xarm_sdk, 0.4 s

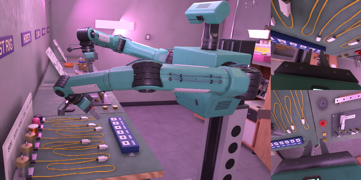R 544 -320 225, -14 3 -99, -12 -99 -1, 28. L 571 -94 79, -67 -11 -73, 16 -99 0, 28. Base. Camera 812 877 480, -39 -88 -26, -92 39 6
right.set_servo_cartesian([544.1, -320.1, 224.7, -179.5, 8.3, -6.8])
right.set_gripper_position(218)
left.set_servo_cartesian([570.5, -94.4, 79.1, 180.0, 43.0, 9.2])
left.set_gripper_position(215)
base.move(0.0, 0.0, 0.0)

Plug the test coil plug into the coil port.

right.set_servo_cartesian([543.9, -319.6, 224.9, -179.5, 8.3, -6.8])
left.set_servo_cartesian([571.6, -100.9, 44.8, 179.8, 43.7, 9.2])
base.move(-0.1, 0.1, 0.0)
